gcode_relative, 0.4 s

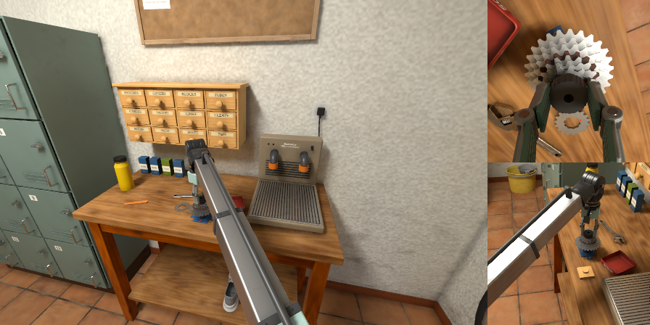R 732 533 108, 0 -1 -100, -93 37 0, 38. Base. Camera 45 190 606, 89 20 -41, 22 -98 0

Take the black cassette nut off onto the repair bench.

G91 G1 X0.0 Y-0.1 Z1.3 A0.0 B0.0 C45.5 S29.0
